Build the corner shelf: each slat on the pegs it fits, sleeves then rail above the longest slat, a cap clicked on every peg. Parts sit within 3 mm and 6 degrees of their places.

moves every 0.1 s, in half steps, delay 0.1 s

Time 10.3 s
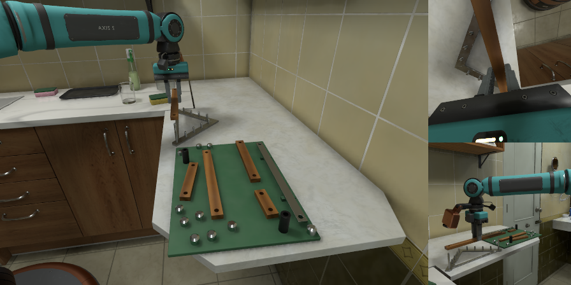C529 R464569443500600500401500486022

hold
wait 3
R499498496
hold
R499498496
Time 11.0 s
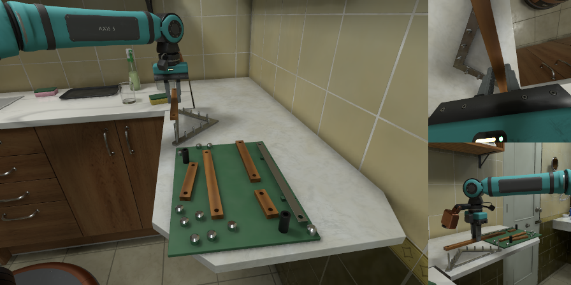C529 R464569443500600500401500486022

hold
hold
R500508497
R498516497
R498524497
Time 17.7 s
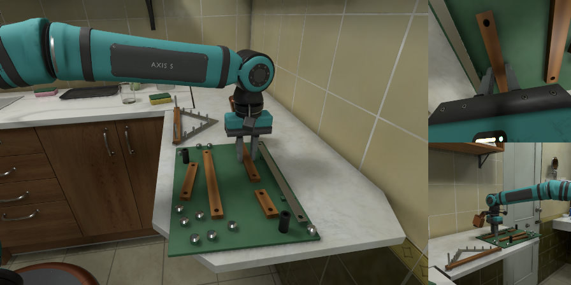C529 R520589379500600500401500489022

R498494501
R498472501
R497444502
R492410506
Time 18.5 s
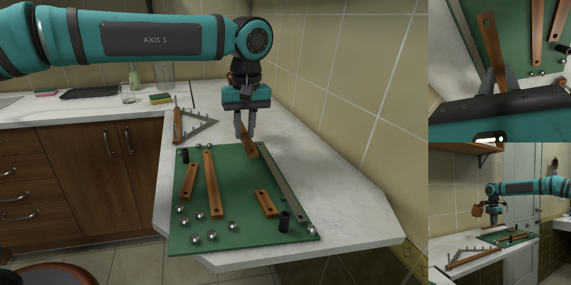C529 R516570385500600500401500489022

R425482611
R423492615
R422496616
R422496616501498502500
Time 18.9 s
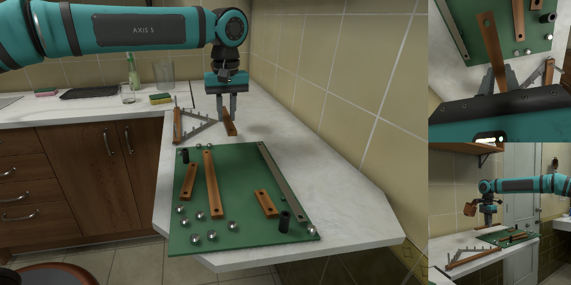C529 R504568404500600500401500488022

R423498615
R425498616
R425498616
R425498616
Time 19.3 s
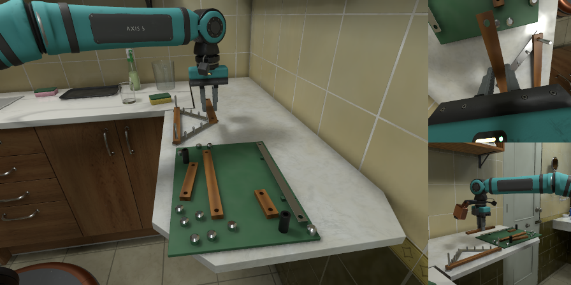C529 R492568423500600499401500487022

R425504613500498500500
R429522605
R437546592
R457562562503498500500
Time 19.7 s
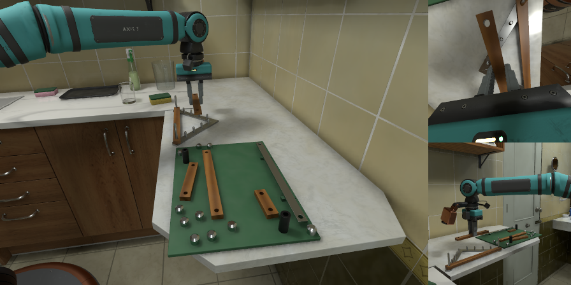C529 R479572443500600499401500486022

R477566532
R490548510
R496526501
R499508498
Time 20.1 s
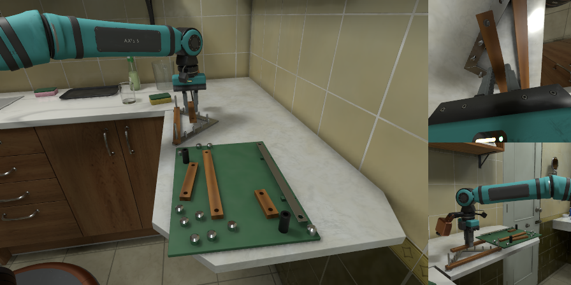C529 R478580446500600500401500485022

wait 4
R500496497
R501496494
hold
hold
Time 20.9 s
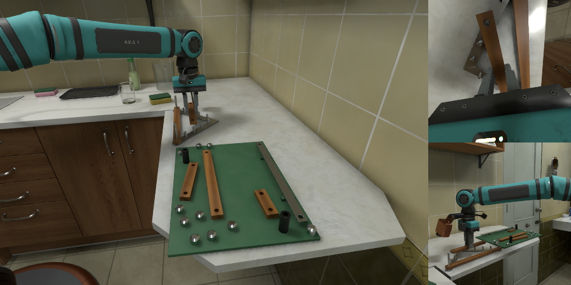C529 R478580446500600500401500485022

hold
R499498498
hold
R499500498
R499508498
R499516498
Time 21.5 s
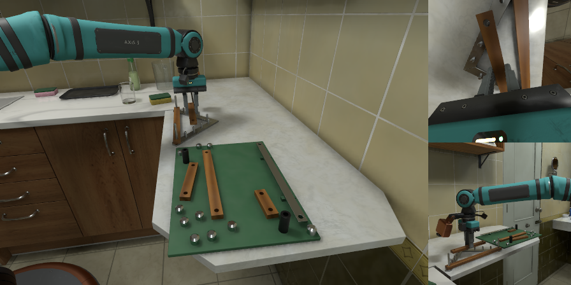C529 R478581445500600500401500485022

R499522498
R499524498
R499526498
R499526498
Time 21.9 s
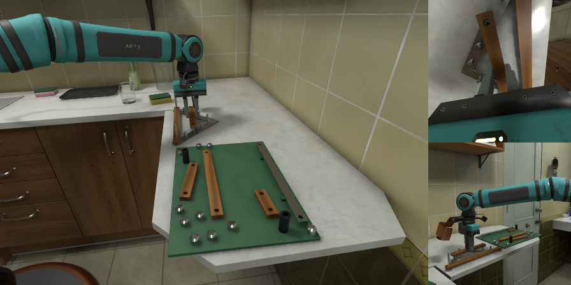C529 R478585446500600500401500485022

R499522498
R499516498
R500508497
hold
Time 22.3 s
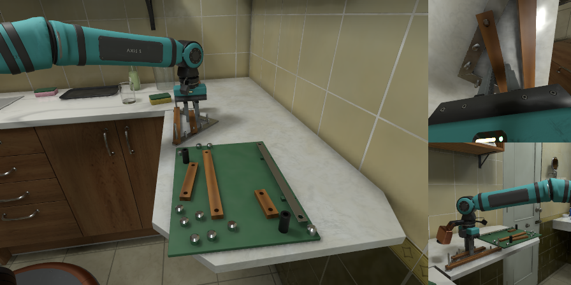C529 R478589446500600500401500485022

hold
hold
R499498498500500500511
hold
hold
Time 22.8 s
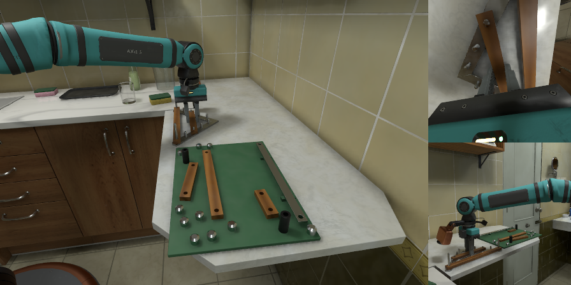C529 R478589445500600500401500485033

hold
R498492497
R500470493
R507448482
R522440449
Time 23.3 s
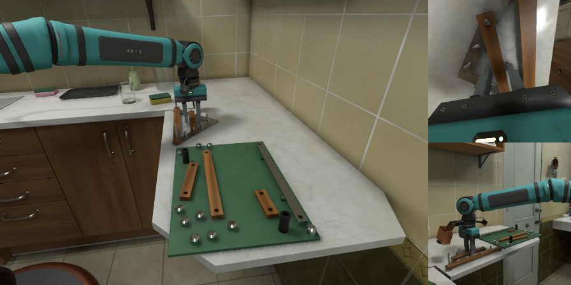C529 R478587445500600500401500485033

R537450410
R549468381500498500500
R556484368
R557494365
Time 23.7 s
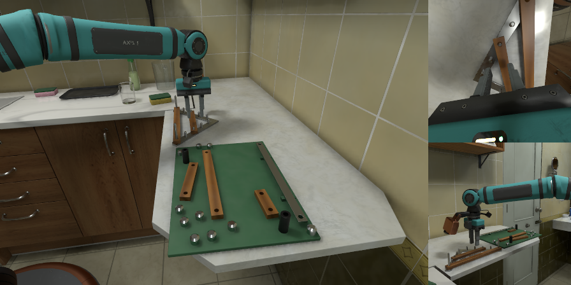C529 R484580431500600500401500485033

R558496364
R557498362
R559498361499498498500
R559498361
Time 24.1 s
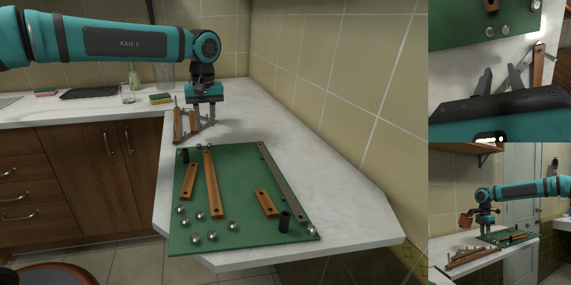C529 R494579409500600501401500484033

R557498362
R557498362498498501500
R558498364
R558500364499498498500
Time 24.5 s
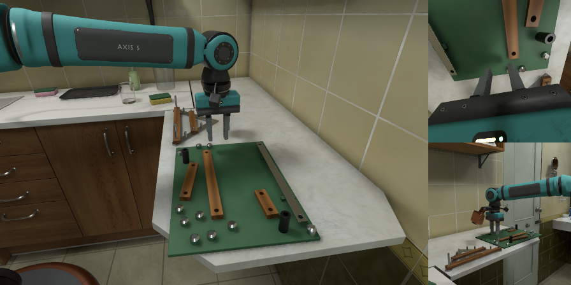C529 R504579386500600501401500483033

R557500362499498498500
R557498362
R557498362
R558498364497498500500
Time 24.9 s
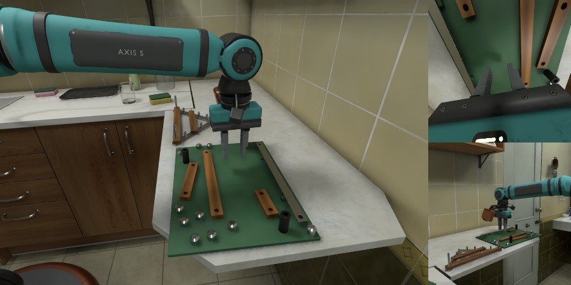C529 R513579364500600501402500482033

R556498368
R550498383
R540498403
R526500438
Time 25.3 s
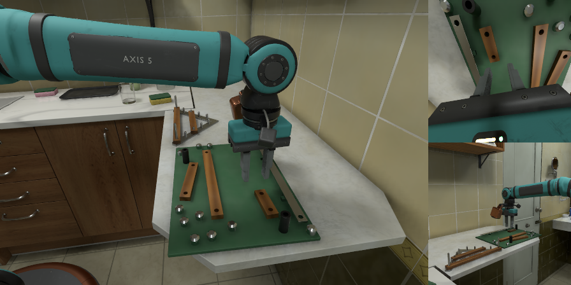C529 R522579342500600501402500481033

R512498469
hold
R499496498
R497498500500498500500
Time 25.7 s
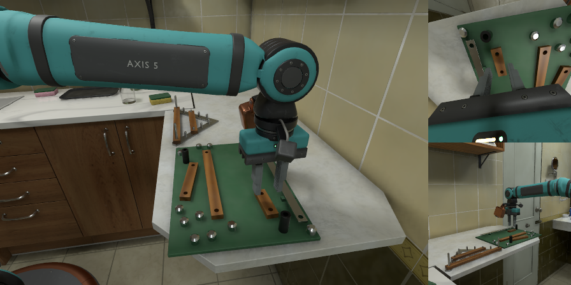C529 R525579337500600500402500481033

hold
hold
hold
R498510501
R498526501
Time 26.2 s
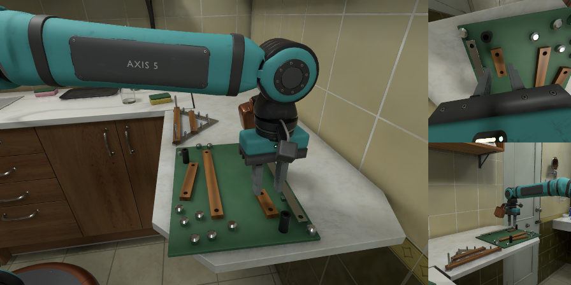C529 R525579337500600500402500481033

R498538501
R498540501
R496534501
R497526500
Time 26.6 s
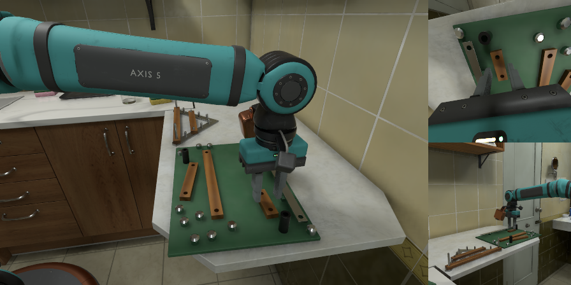C529 R525586337499600500402500481033

hold
hold
R498500501
hold
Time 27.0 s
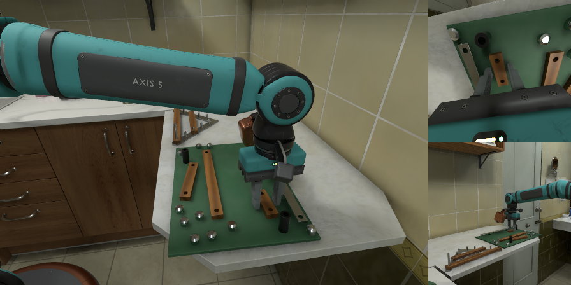C529 R525589337499600500402500481033

hold
hold
hold
R495496504
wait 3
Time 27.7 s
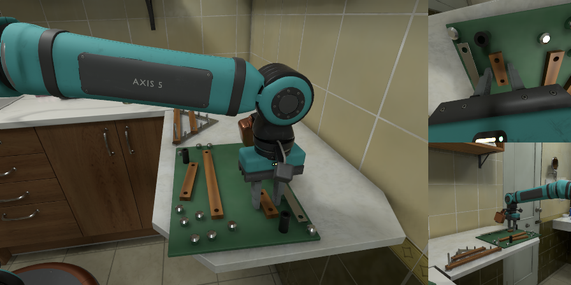C529 R525589337499600500402500481033

hold
R496496501499500498467
hold
hold
R498498501
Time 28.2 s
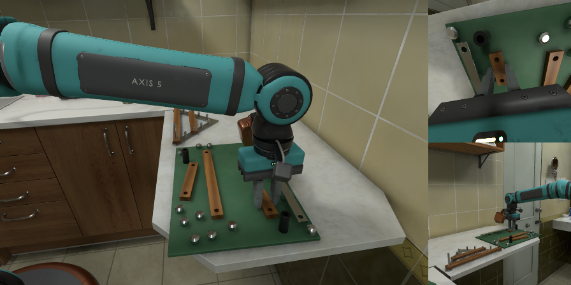C529 R525589337500600500402500481023

R498484504
R496458508
R488442531
R477444570500502500500
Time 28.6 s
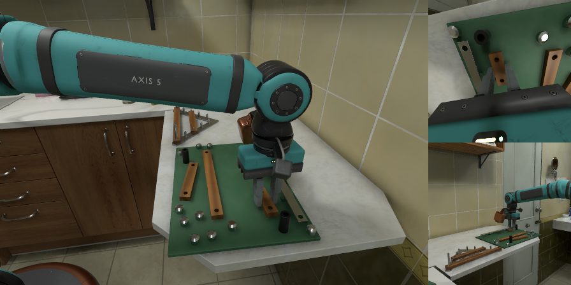C529 R525585338500600500402500481022

R466458605
R459476628
R456488635
R456496638503502500500
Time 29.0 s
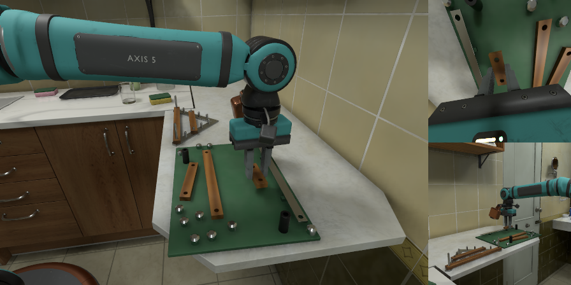C529 R520579355500600499402500481022

R456498638
R454498639
R454498639
R455498641500502500500
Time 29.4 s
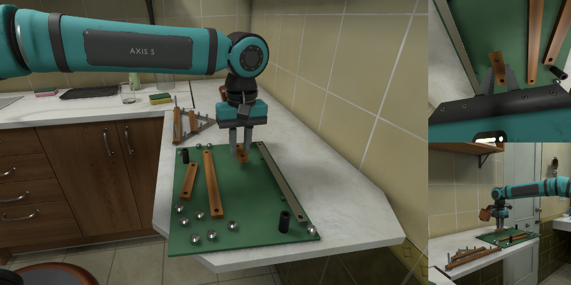C529 R513579377500600500402500482022

R457498640
R457498640501502502500
R456498638503502500500
R456498638503502500500
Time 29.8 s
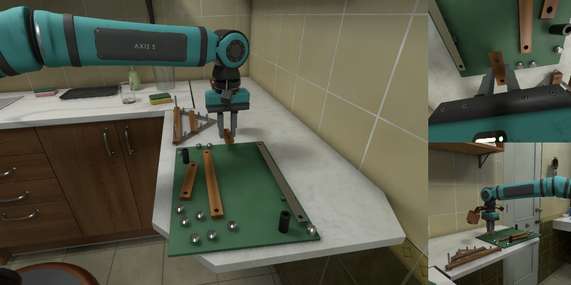C529 R506579401500600499401500483022

R454498639
R455498641
R457498640501502502500
R459500638
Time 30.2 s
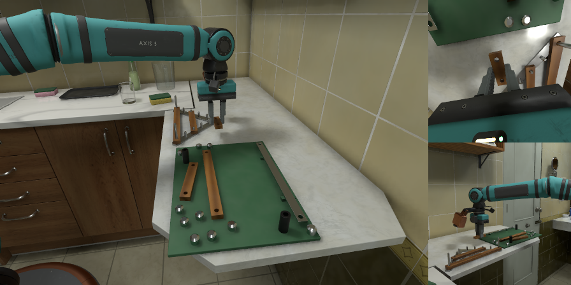C529 R498579427500600500401500484022

R460502627
R466506608
R475508576502502499500
R484504542
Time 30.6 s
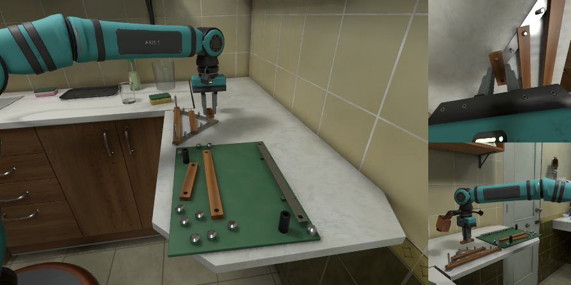C529 R493580444499600500401499485022

R492502516
hold
R499498498501500502500
hold
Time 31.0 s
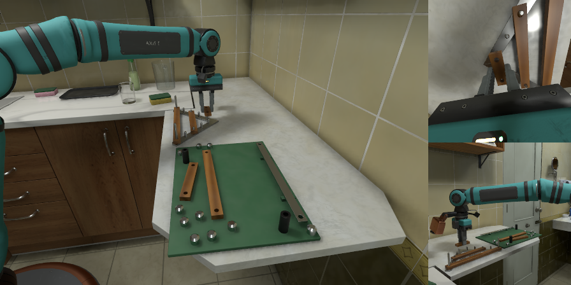C529 R492580448500600500401500486022

hold
R500508497
R500518497499498498500
R500524497
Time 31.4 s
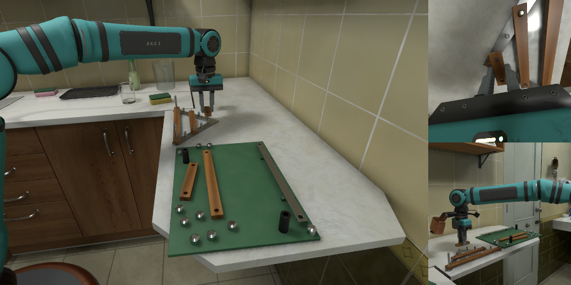C529 R492581448499600500401499486022

R500524497
R499524498
R499526498
R499524498
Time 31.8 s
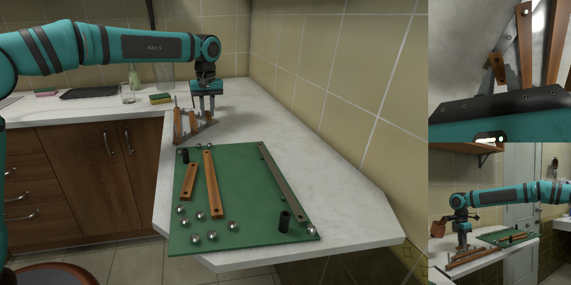C529 R492586448500600500401500485022

R499516498
R499508498
hold
hold
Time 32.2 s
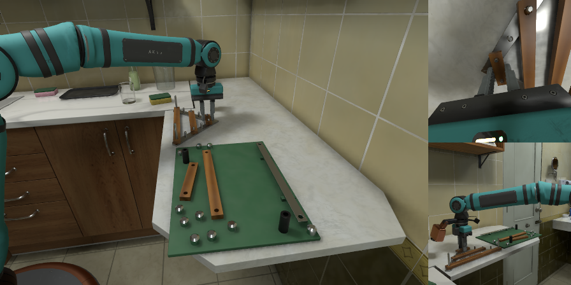C529 R492589448500600500401500485022

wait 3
R500498497
R501498494
hold
hold
